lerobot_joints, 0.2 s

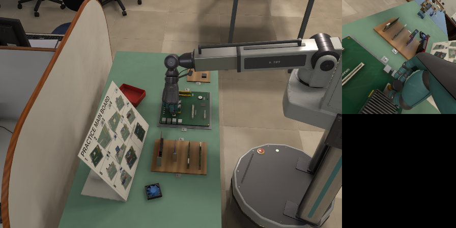R joints -21 82 169 31 -84 -96, 604 306 69, 5 -10 -99, -38 92 -11, 28, tips 15 26 122, 23 69 123, 6 69 122, -9 31 78, -18 32 70. Torso joints 688. Base. Camera 96 1384 1228, 31 -63 -71, -90 -44 0
{"j1.pos": -20.8, "j2.pos": 82.3, "j3.pos": 169.0, "j4.pos": 30.7, "j5.pos": -83.9, "j6.pos": -95.9, "grip.pos": 30, "thumb_x.pos": 14.9, "thumb_y.pos": 26.2, "thumb_z.pos": 122.1, "index_x.pos": 23.3, "index_y.pos": 69.1, "index_z.pos": 122.6, "middle_x.pos": 6.2, "middle_y.pos": 68.8, "middle_z.pos": 122.4, "ring_x.pos": -8.8, "ring_y.pos": 31.5, "ring_z.pos": 78.3, "little_x.pos": -18.0, "little_y.pos": 32.1, "little_z.pos": 70.0, "t1.pos": 688.0, "forward.pos": 0.0, "left.pos": 0.0, "turn_left.pos": 0.0}

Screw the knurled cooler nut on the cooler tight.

{"j1.pos": -22.4, "j2.pos": 82.8, "j3.pos": 210.3, "j4.pos": 26.6, "j5.pos": -97.6, "j6.pos": -118.4, "grip.pos": 30, "thumb_x.pos": 14.8, "thumb_y.pos": 26.1, "thumb_z.pos": 122.1, "index_x.pos": 23.7, "index_y.pos": 69.6, "index_z.pos": 122.5, "middle_x.pos": 6.2, "middle_y.pos": 68.8, "middle_z.pos": 122.5, "ring_x.pos": -8.8, "ring_y.pos": 31.2, "ring_z.pos": 77.0, "little_x.pos": -18.3, "little_y.pos": 32.2, "little_z.pos": 70.0, "t1.pos": 688.0, "forward.pos": 0.0, "left.pos": -0.1, "turn_left.pos": 0.0}
